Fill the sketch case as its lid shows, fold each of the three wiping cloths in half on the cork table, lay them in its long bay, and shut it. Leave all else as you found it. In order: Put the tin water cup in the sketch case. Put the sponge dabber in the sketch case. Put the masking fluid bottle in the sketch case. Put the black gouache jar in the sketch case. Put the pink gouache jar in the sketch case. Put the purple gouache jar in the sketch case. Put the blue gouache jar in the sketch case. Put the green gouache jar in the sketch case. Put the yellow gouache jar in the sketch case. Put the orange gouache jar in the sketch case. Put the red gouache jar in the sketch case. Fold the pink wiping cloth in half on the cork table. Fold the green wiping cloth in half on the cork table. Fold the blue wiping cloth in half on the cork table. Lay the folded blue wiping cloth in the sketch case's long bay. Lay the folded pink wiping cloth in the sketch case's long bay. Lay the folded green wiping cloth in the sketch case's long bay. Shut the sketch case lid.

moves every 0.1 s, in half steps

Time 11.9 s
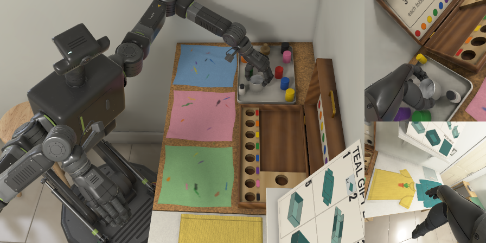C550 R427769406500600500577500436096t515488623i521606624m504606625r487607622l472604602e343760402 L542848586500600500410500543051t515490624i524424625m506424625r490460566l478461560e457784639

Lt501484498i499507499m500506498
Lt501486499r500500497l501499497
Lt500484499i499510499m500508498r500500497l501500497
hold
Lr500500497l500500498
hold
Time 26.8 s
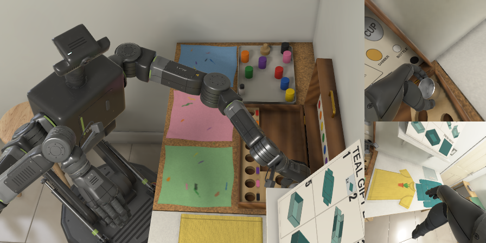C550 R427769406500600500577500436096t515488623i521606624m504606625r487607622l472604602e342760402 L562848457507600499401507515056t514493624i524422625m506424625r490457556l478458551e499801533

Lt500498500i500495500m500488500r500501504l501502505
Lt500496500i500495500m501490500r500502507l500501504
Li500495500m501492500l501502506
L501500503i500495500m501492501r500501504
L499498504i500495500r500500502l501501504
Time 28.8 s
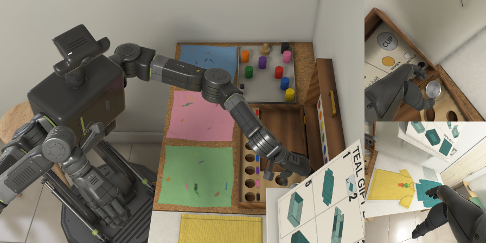C550 R427769406500600500577500436096t515488623i521606624m504606625r487607622l472604602e342760402 L560837458506600499401506515058t515490624i524417625m507417625r490460566l479461559e500797534

L473476530499506504500t501498500i499501500m500501500
L464470541500508507500t501493500i499503500m500502500r500500499l500500499
L457462558502510508500t500498500i500503500m500503500r499500500l501500500e521486571
L456462574502508508500t500496500
L468470596503504507500t500496500i500505500m500505500r500500501l500500501
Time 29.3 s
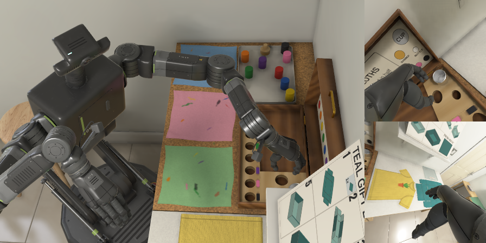C550 R427769406500600500577500436096t515488623i521606624m504606625r487607622l472604602e342760402 L552830470502600499402502521045t515483624i524424625m507423625r490460566l479461559e504795549

L484484612501500506500t500498500i500501500m500501500
L497494622501498503500t500493499i500503500m500503499r500500499l500500499
L500498624501496503500t499500500i500500501m500501500r500501500l501500500
L501498623502496501500t500495500i500503500m500503500r500500499l501500499
L501496623502494501500t500501501i500501500m500501501r500500501l500500501
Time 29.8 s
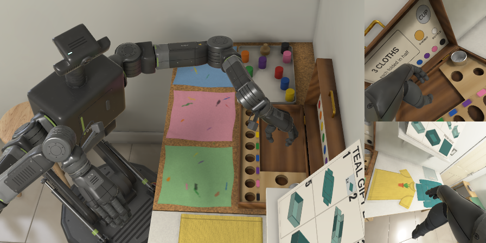C550 R427769406500600500577500436096t515488623i521606624m504606625r487607622l472604602e343760402 L551829498501600500402501519037t515478624i524427626m506426625r490460566l479461559e505797575

L501498623t500501500e476492606
L502496621499496502500t500502500e470488605
L501498623499496502500e463486605
L501496623500494500500
L501498623502494501500
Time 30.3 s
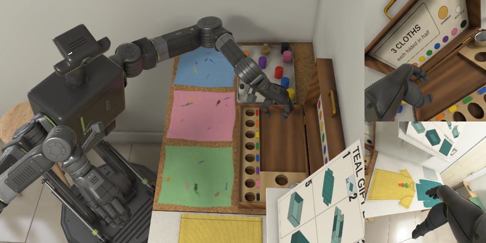C550 R427769406500600500577500436096t515488623i521606624m504606625r487607622l472604602e343761402 L552828527500600499401500515038t515480624i524427625m506427626r490460566l478461560e497794601

L500496620500494500500
L499498621
L499496621500496500500
L500496620500496500500
L500496620500494500500
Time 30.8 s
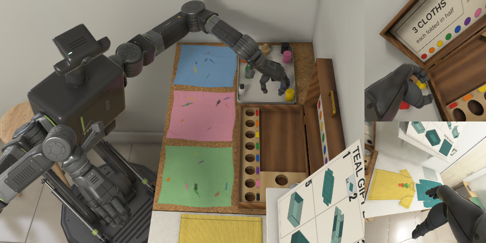C550 R427769406500600500577500436096t515488623i521606624m504606625r487607622l472604602e343760402 L552828555500600499401500511038t515480624i524427625m506427626r490460566l478461560e483790621

L500496620500494500500
L500496620
L499496621502496501500
L499496621500494500500
L499498621500494500500
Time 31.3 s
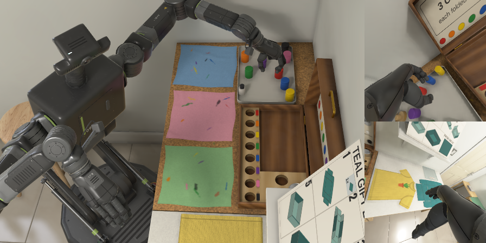C550 R427769406500600500577500436096t515488623i521606624m504606625r487607622l472604602e343760402 L553828584500600499400500507038t515480624i524427625m506427626r490460566l478461560e467785633

L499498621500494500500e444490530
L500496620
L502494621500496500500
L500496620500494500500
L500498620
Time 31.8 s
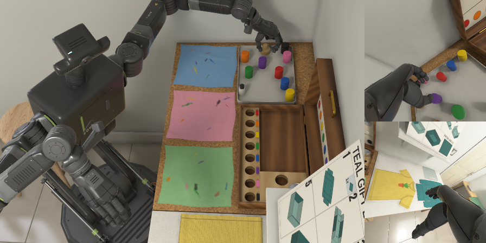C550 R427769406500600500577500436096t515488623i521606624m504606625r487607622l472604602e343760402 L554828613500600499400500503038t515480624i524427625m506427626r490460566l478461560e456782639

L502500618501494498500
L503508616
L506524597
L508542579
L509552549
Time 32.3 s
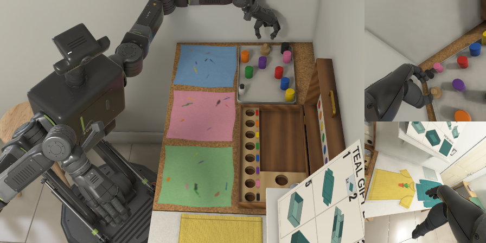C550 R427769406500600500577500436096t515488623i521606624m504606625r487607622l472604602e343760402 L555834637500600499400500501038t515480624i524427625m506427626r490460566l478461560e453783640

L506552528
L502540508500498500500
L500526500
hold
L498502499
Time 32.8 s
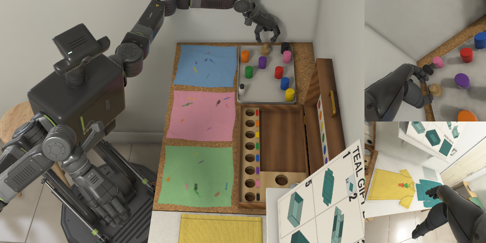C550 R427769406500600500577500436096t515488623i521606624m504606625r487607622l472604602e343760402 L556842639500600499400500500038t515480624i524427625m506427626r490460566l478461560e454784640

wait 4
L499498494
hold
hold
hold
L498504496
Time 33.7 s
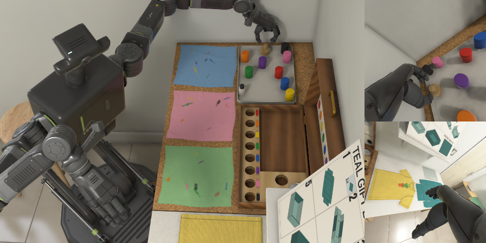C550 R427769406500600500577500436096t515488623i521606624m504606625r487607622l472604602e343760402 L556842638500600499400500500038t515480624i524427625m506427626r490460566l478461560e454784640

L499512494e500508500
L499520494503502499500
L499524494
L498522496
L498514499
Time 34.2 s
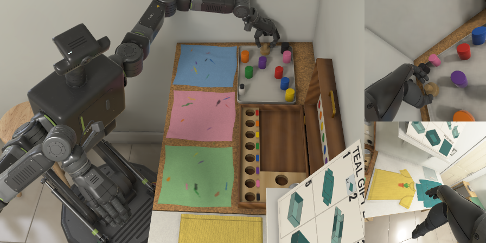C550 R427769406500600500577500436096t515488623i521606624m504606625r487607622l472604602e343760402 L556847637500600500400500501038t515480624i524427625m506427626r490460566l478461560e455785640

L498506499
hold
L498498499
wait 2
Lt500495500i500505500m500506500
hold
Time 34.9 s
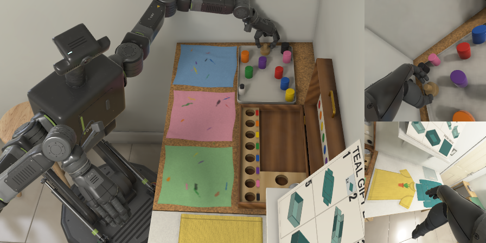C550 R427769406500600500577500436096t515488623i521606624m504606625r487607622l472604602e343760402 L556848638500600500400500501036t515479624i524428625m506428626r490460566l478461560e455785640

Lt500495500i500505500m500506500
Lt500495500i500505500m500506500
Lt500496500i500505500m500506500
Lt500496500i500505500m500506500
Lt500495500i500506500m500506500
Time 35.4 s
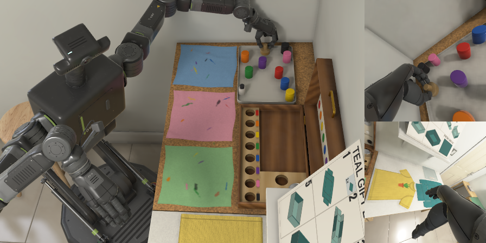C550 R427769406500600500577500436096t515488623i521606624m504606625r487607622l472604602e343760402 L556848638500600500400500501019t515472624i524436626m506438626r490460566l478461560e455785640

Li500505500m500506500
Lt500495500i500506500m500506500
Lt499500500i500506500m500506500
Lt500496499i499502499m500502499
Lt501490497i499503498m499503497r500500498l501500498
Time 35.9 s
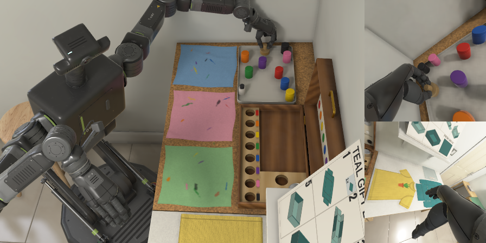C550 R427769406500600500577500436096t515488623i521606624m504606625r487607622l472604602e343760402 L556848638500600500400500501012t515470625i524443626m507444626r490460566l478461560e455785640

Lt502483495i499504498m499505497r500500497l501500497
Li499506498m499506497
Li498508497m500507497r500500497l501500497
Lt501487496i498509497r500500497
Ll501500497
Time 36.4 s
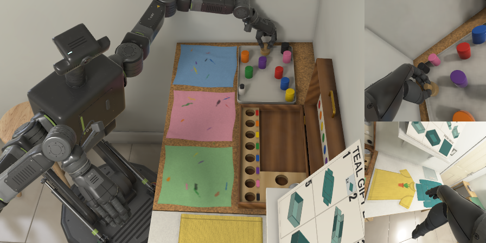C550 R427769406500600500577500436096t515488623i521606624m504606625r487607622l472604602e343760402 L556848638500600500400500501009t516466624i524441626m506444625r490460562l479461556e455785640

Lr500500497
hold
L498496499r500499497l500500498
L498486499
L498472499
L498454499t500486496r500499498l500499499
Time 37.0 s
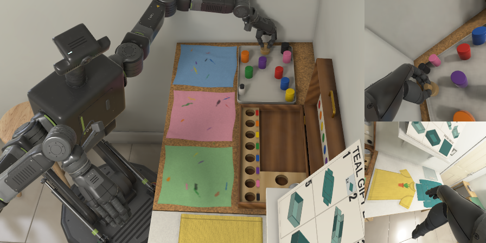C550 R427769406500600500577500436096t515488623i521606624m504606625r487607622l472604602e343760402 L556846638500600500400500501009t516466624i524441626m506444625r490459558l479461553e455785640

L499440497
L498426484
L499424466499502502500m500506497r499499499l500499499
L498444430499504502500
L498472401499506502500
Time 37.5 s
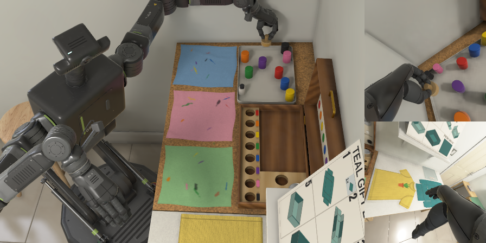C550 R427769406500600500577500436096t515488623i521606624m504606625r487607622l472604602e343760402 L556831632500600500400500502009t515466624i524441626m506444625r490458556l478459551e454783640

L498492382500508500500e516500494
L498498379500508500500e519506493
L497498381500506500500e525510490
L497498381500506500500
L497498381500508500500
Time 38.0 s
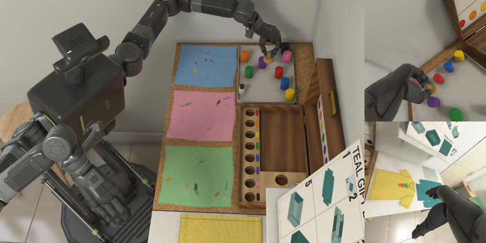C550 R427769406500600500577500436096t515488623i521606624m504606625r487607622l472604602e343760402 L555831604500600500400500507009t515466624i524441626m506444625r490458556l478459551e459783638

L497498381500508500500
L497498381500508500500
L497496381498506499500
L497496381498506499500
L495496380500508500500
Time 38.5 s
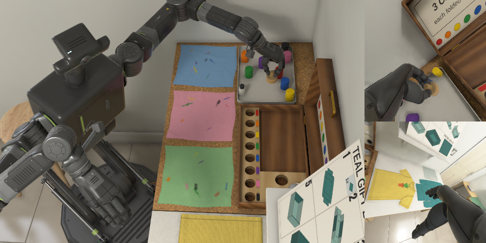C550 R427769406500600500577500436096t515488623i521606624m504606625r487607622l472604602e343760402 L555831576500600500401500513009t515466624i524441626m506444625r490458556l478459551e471786631

L495498380500508500500
L496498382500508500500
L496498382500506500500
L496496382500508500500
L495496380500508500500
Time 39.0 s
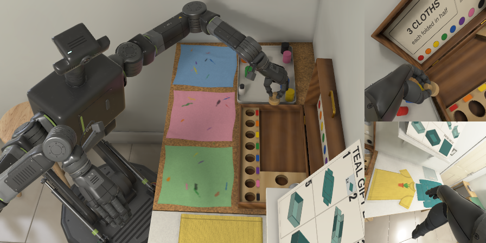C550 R427769406500600500577500436096t515488623i521606624m504606625r487607622l472604602e343760402 L554831548500600500402500519009t515466624i524441626m506444625r490458556l478459551e485791618

L497496381498508499500
L495498380498506499500e556516415
L495496384500506500500e551512411
L494496381500508500500e548508405
L496496382500508500500e542508403
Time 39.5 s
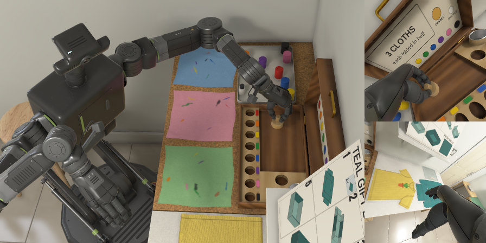C550 R427769406500600500577500436096t515488623i521606624m504606625r487607622l472604602e343760402 L553831520499600500403499525009t515466624i524441626m506444625r490458556l478459551e498795598

L497498384499506497500e537508400
L496496382499506497500e531506398
L495498384498508499500e525504397
L496496382500508500500e518500392
L496496382500508500500i498510497m500505498r500499499l500499500e512498391
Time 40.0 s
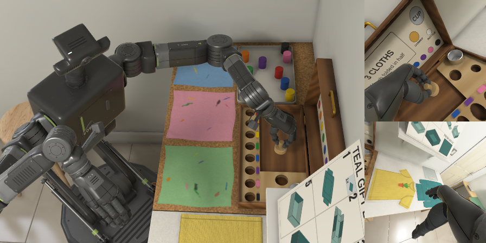C550 R427769406500600500577500436096t515488623i521606624m504606625r487607622l472604602e343760402 L553831492499600500405499530009t515466624i524441626m506444625r490458556l478459551e505796574

L495500387
L496518407498506499500
L496536433
L499548468
L499546490
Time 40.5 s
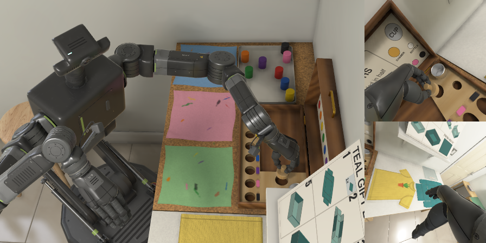C550 R427769406500600500577500436096t515488623i521606624m504606625r487607622l472604602e343760402 L552836472499600500406499534009t515466624i525442626m507444626r490457556l478458551e505798556

L499534502
L499520502t502486495
L499508502
hold
hold
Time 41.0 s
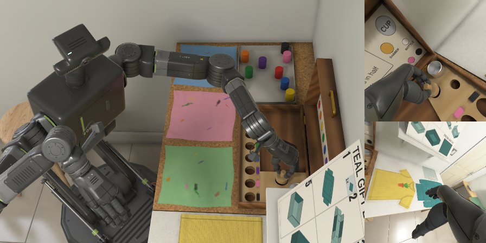C550 R427769406500600500577500436096t515488623i521606624m504606625r487607622l472604602e342760402 L552842472500600500406500534009t515466624i525442626m507444626r490457556l478458551e504801556

hold
hold
hold
L499498504t503486496i497509496
hold
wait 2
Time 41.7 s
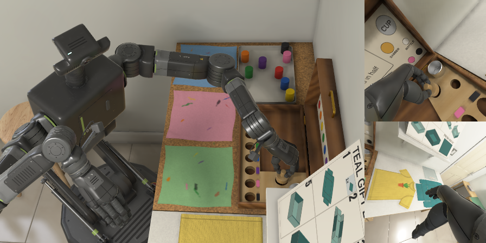C550 R427769406500600500577500436096t515488623i521606624m504606625r487607622l472604602e343760402 L552842472500600500406500534009t516467624i524441625m507444626r490457556l478458551e504801556

hold
L496498502
L496500502
L498502503
L498504503
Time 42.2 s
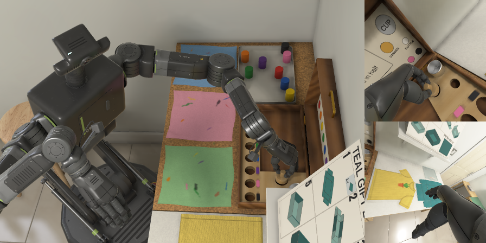C550 R427769406500600500577500436096t515488623i521606624m504606625r487607622l472604602e343760402 L552842472500600500406500534009t516467624i524441625m507444626r490457556l478458551e504801557

L499504502
L499504502
L499506502
L499508502
L499510502
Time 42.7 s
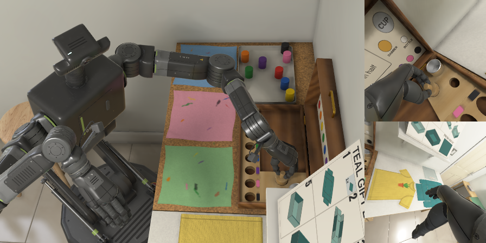C550 R427769406500600500577500436096t515488623i521606624m504606625r487607622l472604602e343760402 L552844472500600500406500534009t516467624i524441625m507444626r490457556l478458551e504802557

L499510502
L499510502
L499508502
L499508502
L499506502
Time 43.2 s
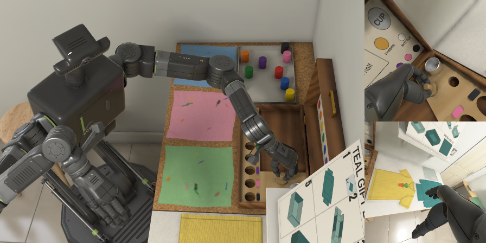C550 R427769406500600500577500436096t515488623i521606624m504606625r487607622l472604602e343760402 L552847473500600500406500534009t516467624i524441625m507444626r490457556l478458551e504803557

L499506502
L499506502
L497506501
L499508502
L499498502
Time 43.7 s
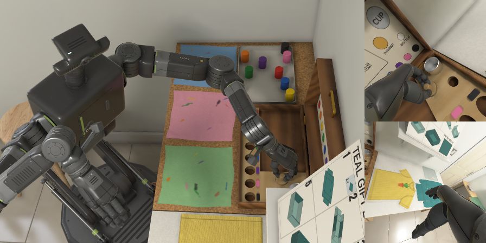C550 R427769406500600500577500436096t515488623i521606624m504606625r487607622l472604602e343760402 L552848472500600500406500534009t516467624i524442625m507444625r490457556l478458551e504804557

hold
hold
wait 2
Lt500486496
Lt500492498i499505499m500503499
Lt500499500i500501500m500501500
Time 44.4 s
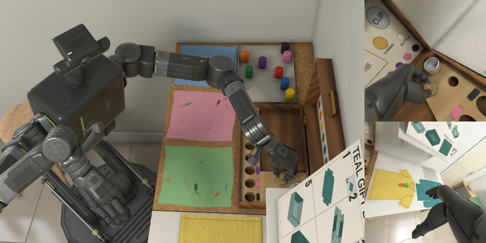C550 R427769406500600500577500436096t515488623i521606624m504606625r487607622l472604602e343760402 L552847472500600500406500534010t516467624i524441625m507444626r490457556l478458551e504804557

Lt500501500i500499500m500499500
Lt500502500i500499500m500498500
Lt500502500i500498500m500497500
Lt500502500i500497500m500497500
Lt500507500i500492500m500489500r500501502l500501501
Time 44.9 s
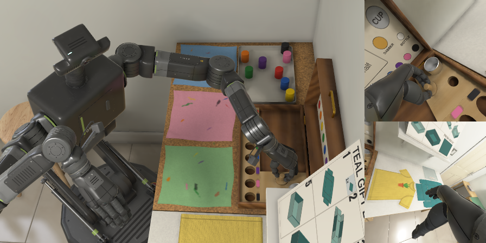C550 R427769406500600500577500436096t515488623i521606624m504606625r487607622l472604602e343760402 L552848472500600500406500534015t516470625i524438626m507441626r490457556l478458551e504804557

Lt500509500i500490500m500487500r500502506l500500503
Lt500506500r500501504l500501504
Lr500502504l501502506
Lr500501505
Ll500500503
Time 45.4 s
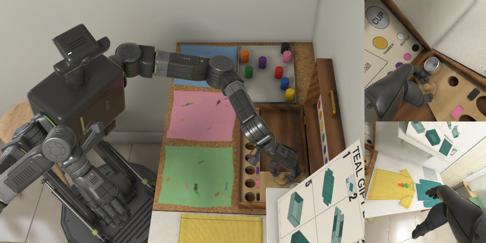C550 R427769406500600500577500436096t515488623i521606624m504606625r487607622l472604602e343760402 L552848472500600500406500534034t515478625i524429626m507428626r490460562l478461557e504804557

Lr500499503l500500502
Lr500500502
Lr500500501
Lr500500501
L499496502l501500501
L499492502
L499484502
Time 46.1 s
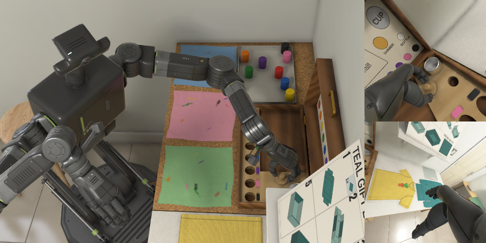C550 R427769406500600500577500436096t515488623i521606624m504606625r487607622l472604602e343760402 L552847472500600500406500534034t515478625i524428626m507428626r490460566l479461560e504804557

L499476502
L499470502
L499466502
L499470502
hold
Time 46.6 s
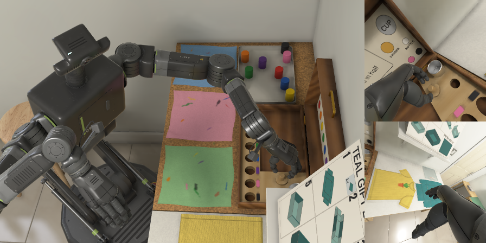C550 R427769406500600500577500436096t515488623i521606624m504606625r487607622l472604602e343760402 L552841472500600500406500534034t515478625i524428626m507428626r490460566l479461560e504801557

hold
hold
L499486504
L498472511
L494460524
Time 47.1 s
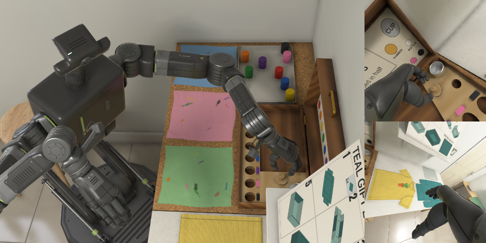C550 R427769406500600500577500436096t515488623i521606624m504606625r487607622l472604602e343760402 L552838473500600500406500534034t515478625i524428626m507428626r490460566l479461560e505801557

L487460542500502500500
L482470567
L478482588500502500500
L475494603500502500500e491494604
L472498608500504500500
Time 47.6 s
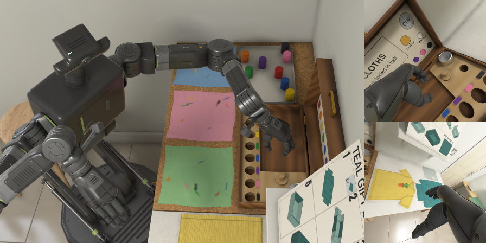C550 R427769406500600500577500436096t515488623i521606624m504606625r487607622l472604602e342760402 L547833491500600500406501535034t515477625i524428626m507428626r490460566l479461560e504799574

L473498611
L473498611
L473498611502502501500
L473498611502504501500
L471498610
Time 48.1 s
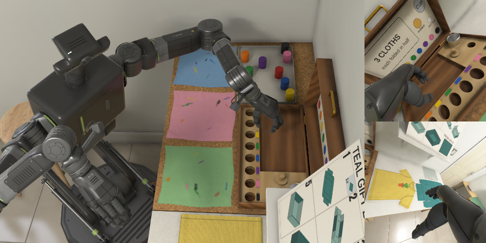C550 R427769406500600500577500436096t515488623i521606624m504606625r487607622l472604602e342760402 L541833518501600500407501538034t515477625i524428626m507428626r490460566l479461560e497797600

L471496610
L472496608499502502500
L472498608499504502500
L472498608
L471498610502504501500
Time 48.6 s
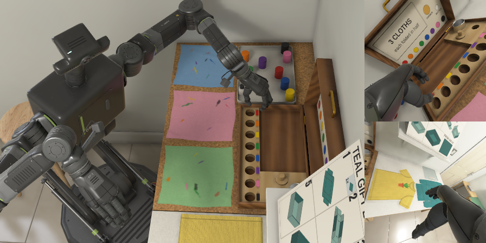C550 R427769406500600500577500436096t515488623i521606624m504606625r487607622l472604602e343760402 L535833544500600500408500540034t515477625i524428626m507428626r490460566l479461560e480790623

L471496610e407464573
L472498608
L473498611500502500500
L472498608
L474506598500502500500
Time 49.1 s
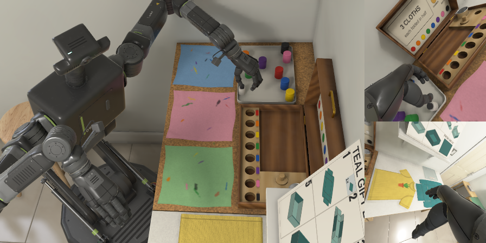C550 R427769406500600500577500436096t515488623i521606624m504606625r487607622l472604602e343760402 L529833569500600500409500541034t515477625i524428626m507428626r490460566l479461560e457781638

L478516581500502500500
L485530555e455492514
L493536533e478500507
L497530512
L498520506
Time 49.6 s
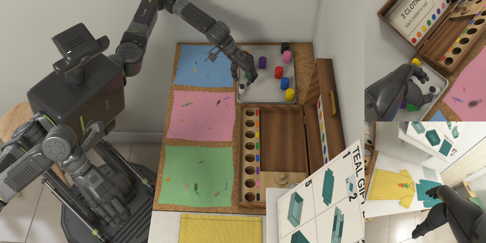C550 R427769406500600500577500436096t515488623i521606624m504606625r487607622l472604602e343760402 L526840580500600500409500542034t515477625i524428626m507428626r490460566l479461560e447778642

hold
L498502499
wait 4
L501498496
hold
hold
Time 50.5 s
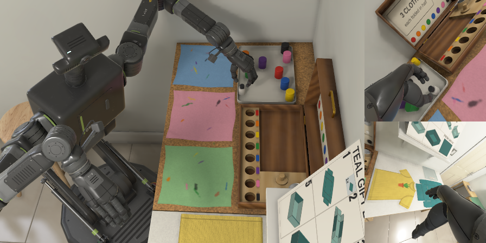C550 R427769406500600500577500436096t515488623i521606624m504606625r487607622l472604602e343760402 L526841579500600500409500542034t515477625i524428626m507428626r490460566l479461560e447778642

hold
L498506499
L496514499500502500500
L496522499
L497524501
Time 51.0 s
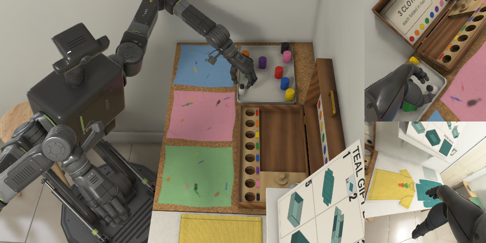C550 R427769406500600500577500436096t515488623i521606624m504606625r487607622l472604602e343760402 L526844579500600500410500543034t515477625i524428626m507428626r490460566l479461560e448778642

L498520499
L500514500
hold
hold
L498498499
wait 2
Lt500494500i500507500m500506500
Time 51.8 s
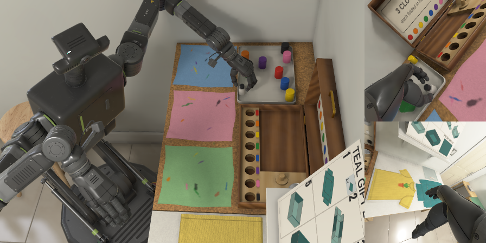C550 R427769406500600500577500436096t515488623i521606624m504606625r487607622l472604602e343760402 L526847579500600500410500543034t515477625i524428626m507428626r490460566l479461560e449778641

hold
Lt500494500i500507500m500506500
Lt500494499i500507499m500506499
Li500507500m500506500
Lt499496500i500506500m500506500
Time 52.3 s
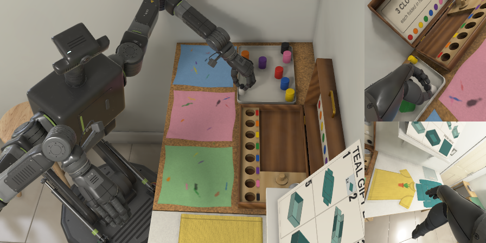C550 R427769406500600500577500436096t515488623i521606624m504606625r487607622l472604602e343760402 L526847579500600500410500543016t516469624i524439626m507438625r490460566l479461560e449778641

Lt499497500i500506500m500505500
Lt500502500i499507499m500500499
hold
Lt501491498i499503499m499505498r500500499l500500499
Lt502483496i499504498m499507498r500500497l500500497
